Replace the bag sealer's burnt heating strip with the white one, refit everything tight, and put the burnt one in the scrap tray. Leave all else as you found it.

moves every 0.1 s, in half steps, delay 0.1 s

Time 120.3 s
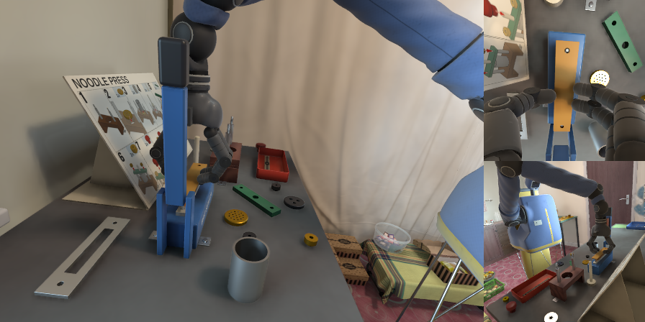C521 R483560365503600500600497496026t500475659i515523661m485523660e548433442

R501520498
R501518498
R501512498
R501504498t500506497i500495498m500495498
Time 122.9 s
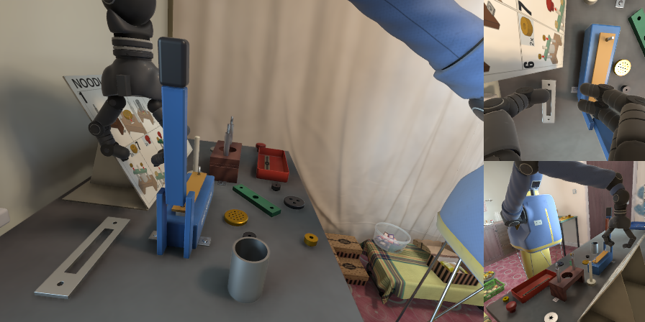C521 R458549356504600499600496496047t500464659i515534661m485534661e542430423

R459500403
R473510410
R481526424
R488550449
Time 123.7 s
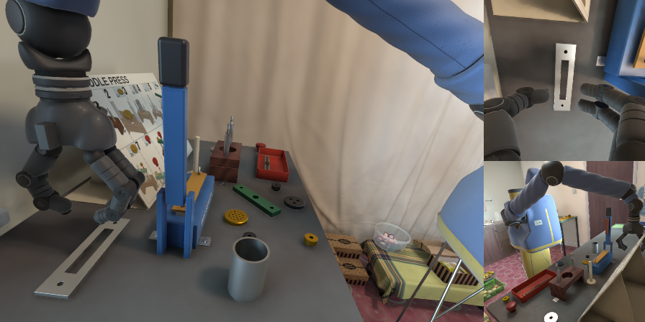C521 R448565332503600500600497496047t500464659i515534661m485534661e530444397

R502532499
R502512499
R502502499
hold
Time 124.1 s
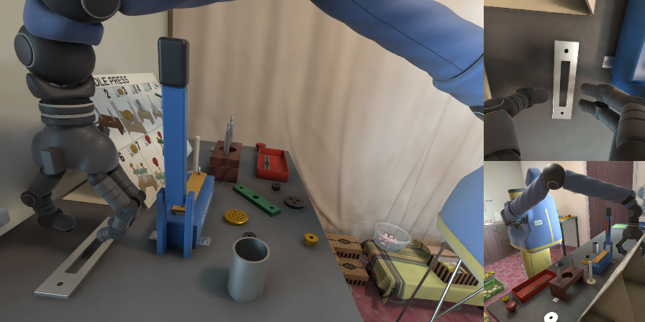C521 R448571332503600500600497496047t500464659i515534661m485534661e528449399

hold
hold
hold
R502498499
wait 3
R502510499
R502524499
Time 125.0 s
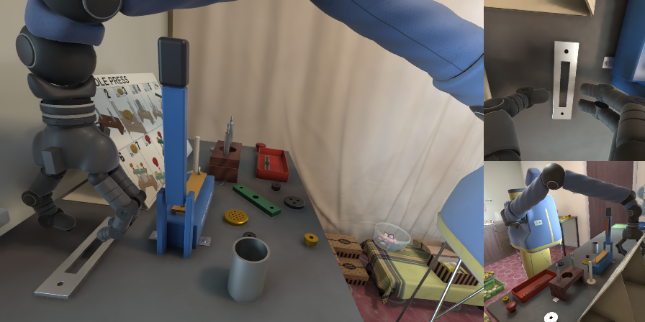C521 R448571332502600500600498496047t500464659i515534661m485534661e528449399

R502534499e490524494
R501534498e492522494
R501528498
R503520497
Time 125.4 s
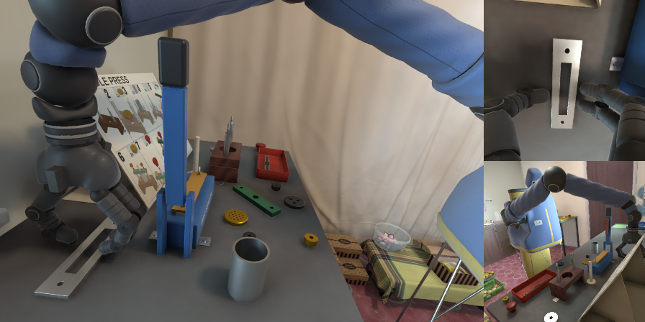C521 R448579332503600500600497496047t500464659i515534661m485534661e527453398

R502510499
R502502499
hold
Rt500503500i500496500m500497500
Rt500504500m500496500
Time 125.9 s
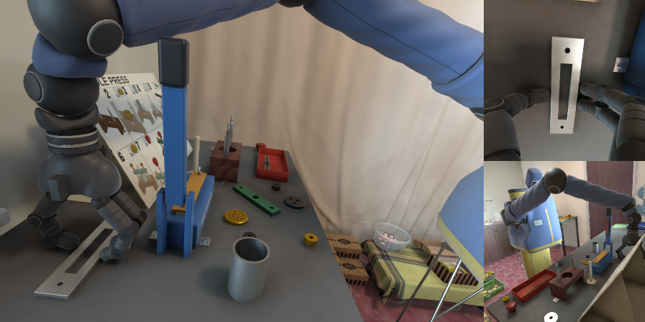C521 R448581333503600500600497496047t500464659i515534661m485534661e526454399

hold
Rt500506500i500494500m500494500
Rm500494500
Rt500500499i500499499m500499499
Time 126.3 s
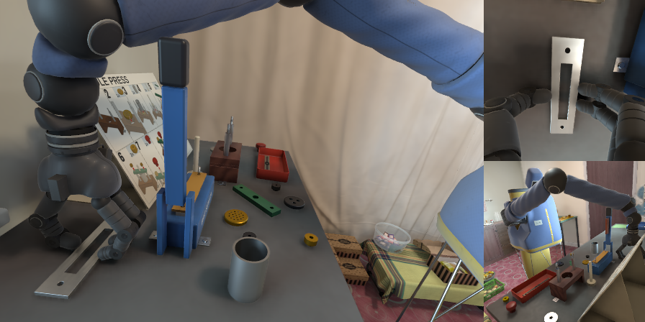C521 R448581333503600500600497496039t500469659i515530661m485530661e527454399

Rt500503498i500498498m500498498
hold
Ri500498499m500498499
Rt500504499i500497500m500497500
Ri500496499m500496499
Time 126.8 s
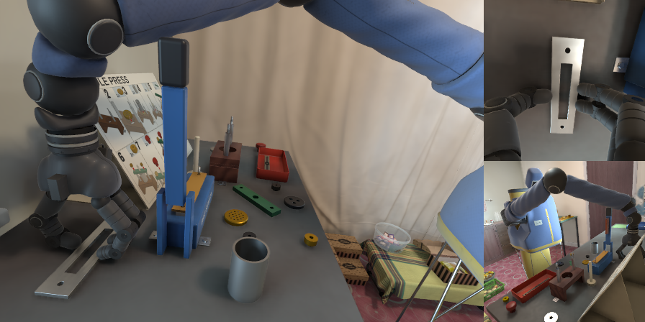C521 R448581333503600500600497496038t500469659i515529660m485529660e527454399

Rt500505498
hold
R501498498
R501494498t500506497i500495498m500495498
R501490498
R502484499t500507497i500494498m500494498
R502476499
R502466499
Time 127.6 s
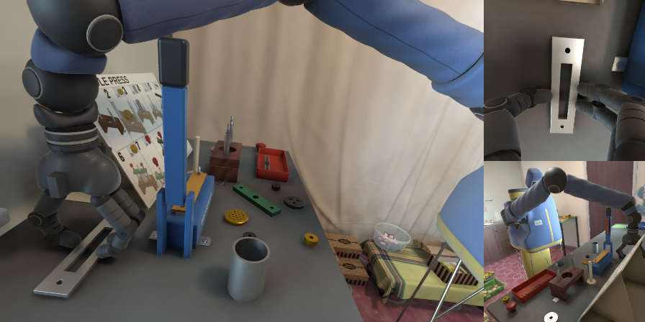C521 R448579333502600500600497496038t500469659i515529660m485529660e527452399

R501452498
R501428498
R499406498
R502394501
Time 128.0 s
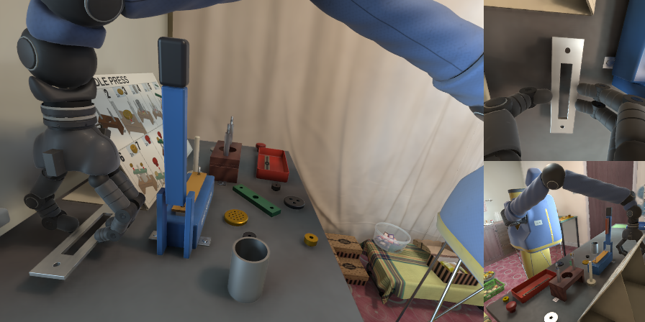C521 R448567332502600500600498496038t500469659i515529660m485529660e530444399

R504396505
R510414522e525450508
R520438542e525458530
R534464570e524470564
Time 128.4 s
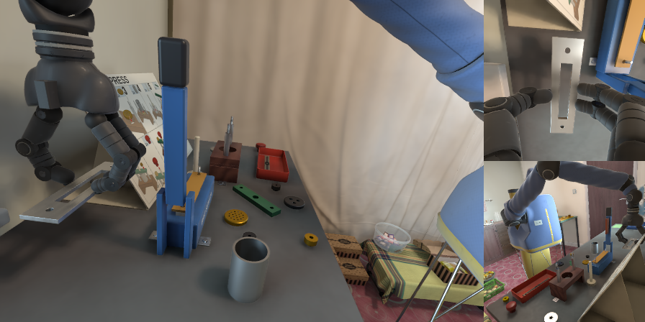C521 R450548336502600500600498496038t500469659i515529660m485529660e536433402

R543484588e526480588
R548494599e529484598
R551496596e533486597
R562496582e536488592
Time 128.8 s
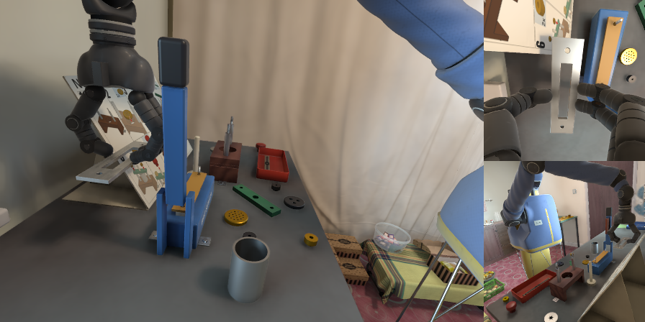C521 R459545355502600500600498496038t500469659i515529660m485529660e544428423

R575498562e537488583
R584502533e533490566
R585506506e523496547
R569526494t500508497e508510531
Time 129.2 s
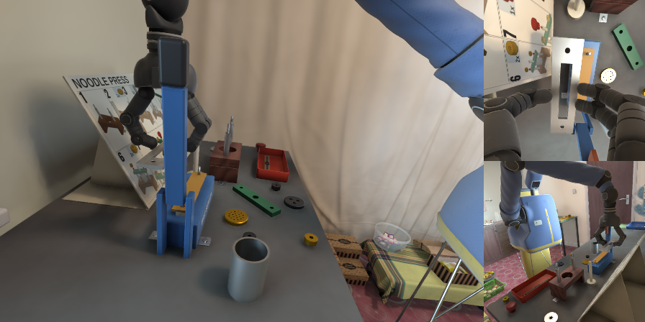C521 R474545366501600500600499496038t500469659i515529660m485529660e551425439

R547542491
R525542493
R511532495
R503514497
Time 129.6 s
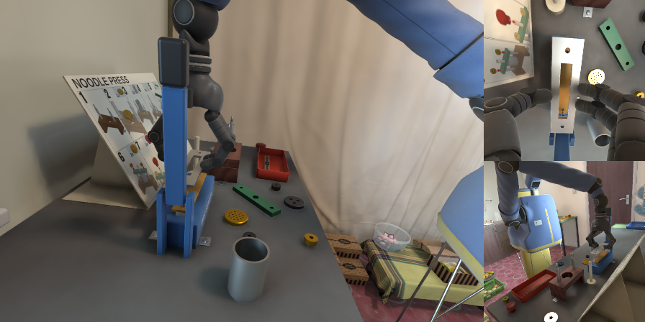C521 R483552365502600500600498496038t500469659i515529660m485529660e551428442

hold
hold
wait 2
R501498498
hold
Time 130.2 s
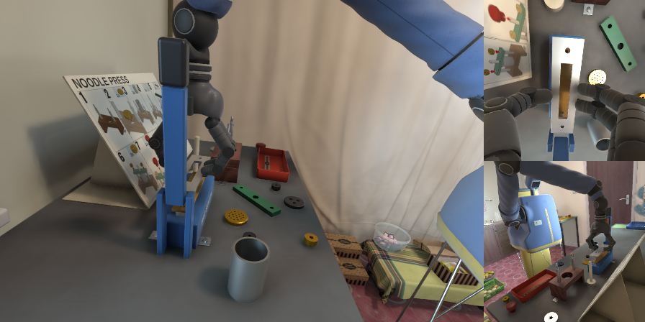C521 R483555365502600500600497496038t500469659i515529660m485529660e550429442

R501498496
hold
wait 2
R502502499
R502508499
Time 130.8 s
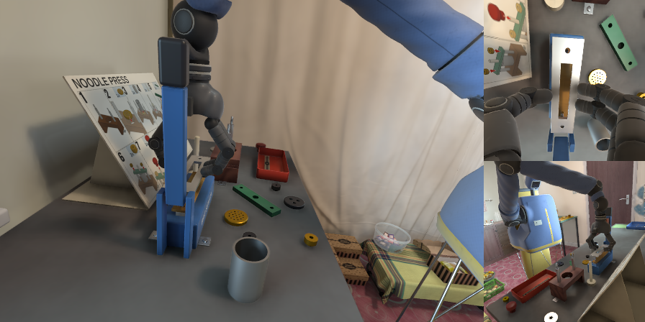C521 R483555365502600500600498496038t500469659i515529660m485529660e550430442

R502510499
R499508498
R501506498
R501506498
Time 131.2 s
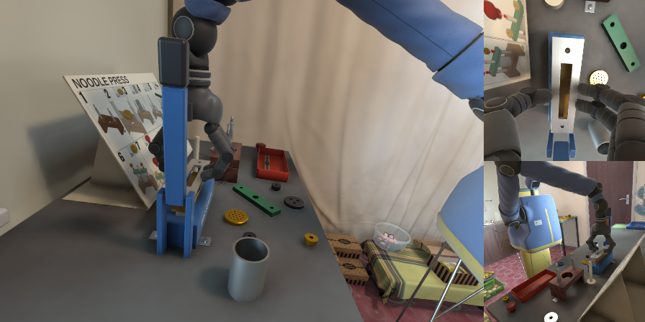C521 R483557365503600500600497496038t500469659i515529660m485529660e549431442

R502506499
R502508499
R501512498
R501514498
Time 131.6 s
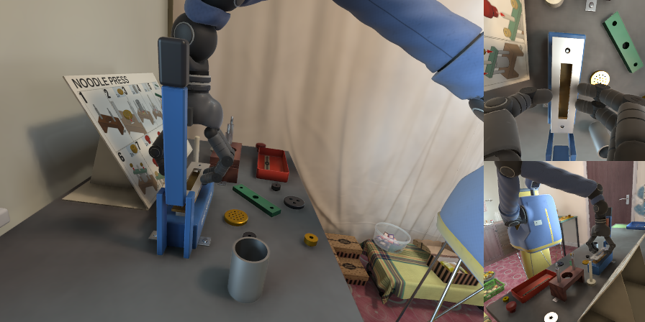C521 R483560365502600500600498496038t500469659i515529660m485529660e548432442

R501514498
R501512498
R501508498
R501504498t500506497i500495498m500495498
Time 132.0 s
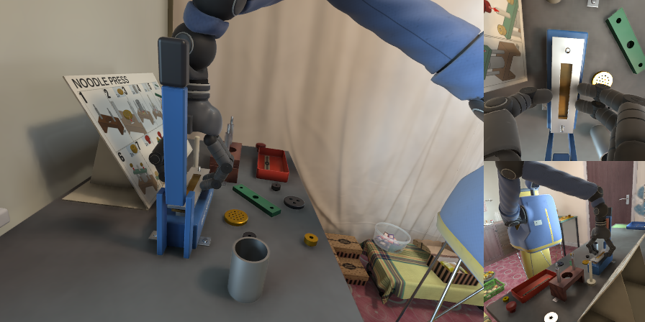C521 R483563365503600500600497496038t500469659i515529660m485529660e547435442

Rt500502499i500498499m500498499
Rt500499500i500501500m500501500
Rt500498500i500502500m500502500
Rt500496500i500504500m500504500
Rt500495500i500504500m500504500
Rt500497500i500503500m500503500
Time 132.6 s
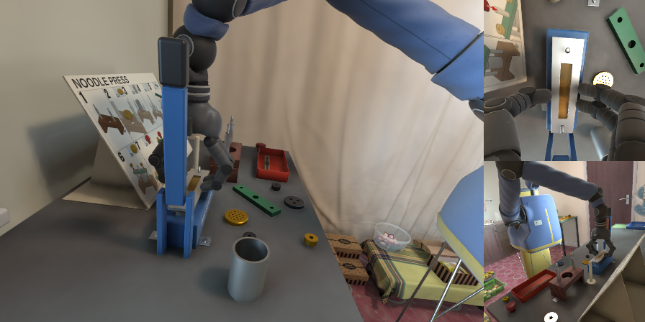C521 R483563365502600500600498496043t500467659i515532660m485532660e547435442

hold
hold
hold
R501482498e505488495
R503466497t500503500i500495500m500496500
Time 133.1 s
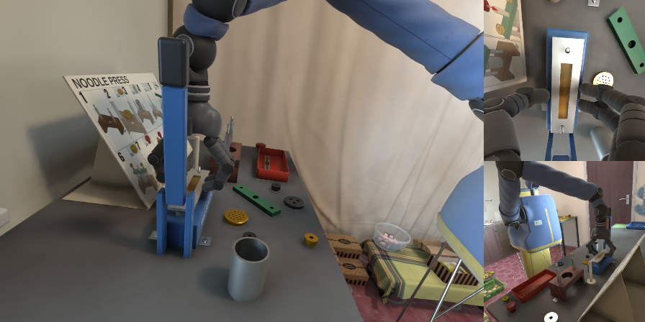C521 R483562365503600500600497496047t500464659i515534660m485534660e547434442

R512464492t500504500m500495500
R525474487496500499500i500495500m500495500
R544488473490500501500i500499500m500499500
R565500463485500500500t500503499i500498499m500499499
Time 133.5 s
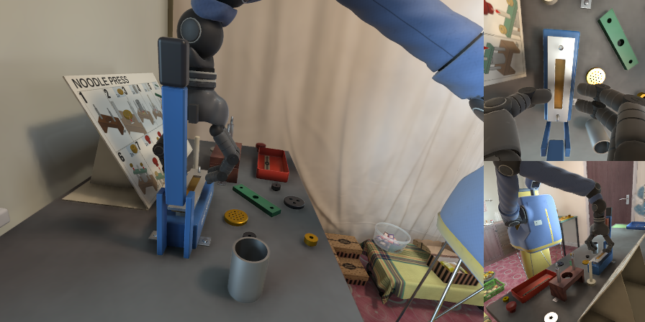C521 R488557362502600496600498496038t500468659i515529660m485529660e551431445

R581510455483500498500t500503500i500498500m500498500
R588512449481500499500t500502499i500498499m500498499e512530553
R588518449481500499500t500504499i500496499m500495499e510534551
R581522455481500499500t500501500i500499500m500499500e507542548
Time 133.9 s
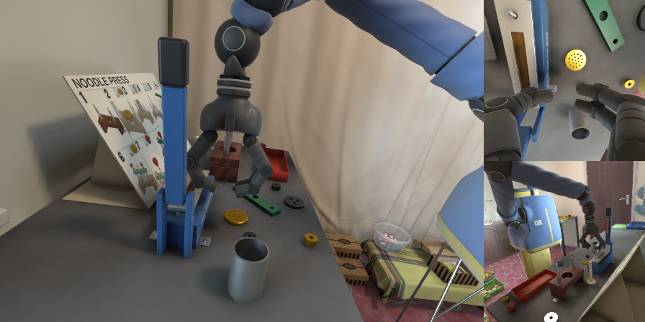C521 R504559353502599486600498497034t500471658i515527660m485528660e553435453

R561536465485500498500t500503499i500497499m500498499
R539548477t500499501i500502501m500502501
R519544486
R509532493i500502501
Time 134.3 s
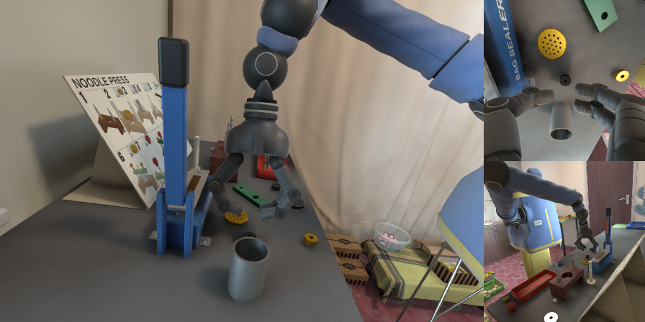C521 R515569347503598478600497497032t500472658i515527660m485527660e551445459

R504514499
R502504499
hold
hold
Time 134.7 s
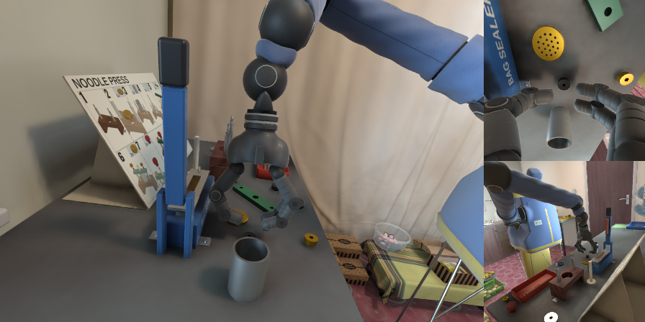C521 R515571347503597478600496497033t500472659i515527660m485527660e551446460

R501508498
R502520499
R500526500
R500526500e492518502
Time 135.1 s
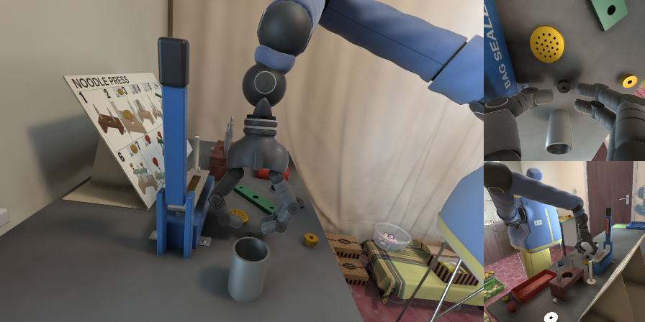C521 R515575347503597478600496497033t500472659i515527660m485527660e549449460

R501522498e494512502
R501516498
R501508498
hold
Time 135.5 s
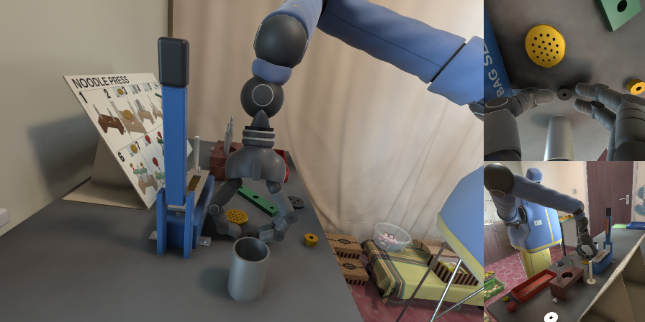C521 R515579347503597478600496497033t500472659i515527660m485527660e548451459

hold
Rt500506500i500495500m500495500
hold
Ri500495500m500495500
Rt500503500i500495500m500495500
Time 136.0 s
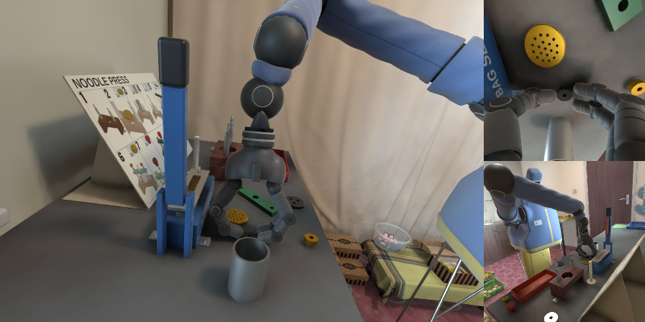C521 R515579347503597478600496497024t500476659i515523660m485524660e548451459

Ri500495500m500495500
Rt500502500i500495500m500495500
Rt500503500i500495500m500495500
Rt500504500i500495500m500495500
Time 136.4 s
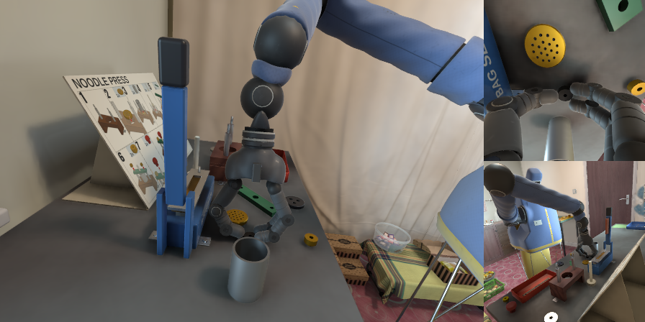C521 R515579347503597478600496497017t500479659i515518660m485518660e548451459

Rt500499500i500500499m500495500
Ri500500499m500494499
Rm500497499
Rt500504499i500498500m500499499
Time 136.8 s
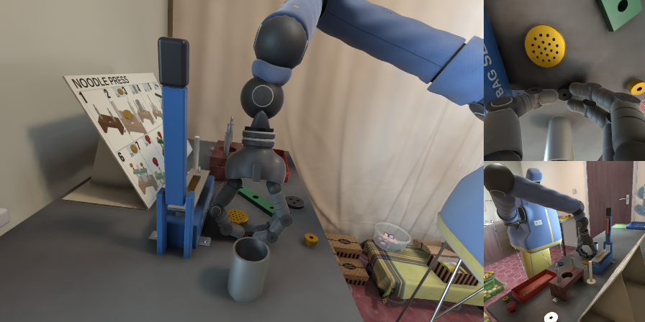C521 R515579347503597478600496497015t500478659i515517660m485514661e548451459

Rt500506498i500496499m500499499
hold
Rt500504498m500498498
Ri500495498
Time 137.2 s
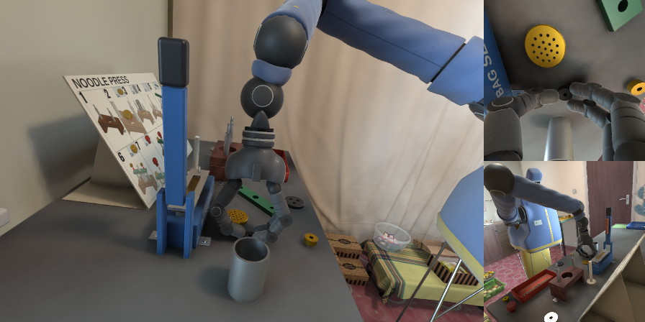C521 R515579347503597478600496497014t500480659i515518661m485515661e548451459

hold
hold
R501482498
R501464498
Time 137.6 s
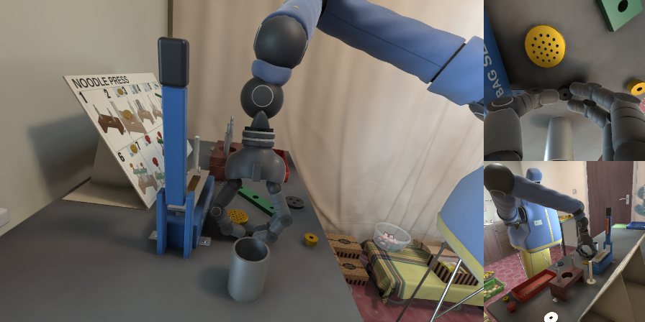C521 R515578347503597478600496497014t500480659i515518661m485515660e549450459

R500440500
R494426502e525460510
R477430508500498500500e525460508
R459448516500496500500e516476504
